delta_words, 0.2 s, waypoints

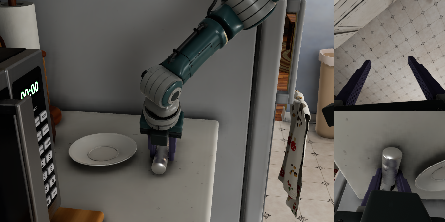R -9 433 761, 0 87 50, -99 -7 12, 28. L 255 338 367, 0 100 0, 62 0 79, 80. Camera 452, 0 40 92, 100 0 0

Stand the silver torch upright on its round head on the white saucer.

R left 6 up 20 near 1 cw 2 tipleft 3 close 27 L right 0
